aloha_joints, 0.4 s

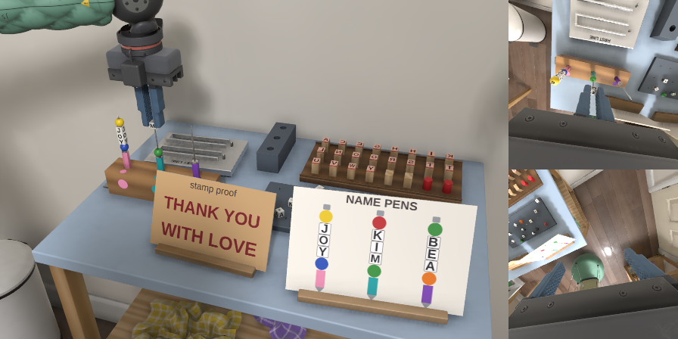R joints 121 50 -96 103 -67 102 -125, 717 -254 328, 0 0 -100, 0 -100 0, 110. L joints 122 61 -115 108 -75 88 -125, 725 385 160, 0 0 -100, 21 -98 0, 11. Torso joints 486. Camera 154 -184 553, 71 46 -54, 52 -85 -3
[2.129, 1.063, -2.011, 1.879, -1.314, 1.542, -2.174, 0.10, 2.104, 0.867, -1.683, 1.798, -1.172, 1.777, -2.189, 1.00, 0.486]

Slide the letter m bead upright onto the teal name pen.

[2.091, 1.069, -2.025, 1.892, -1.346, 1.501, -2.168, 0.00, 2.104, 0.868, -1.683, 1.798, -1.172, 1.777, -2.189, 1.00, 0.486]
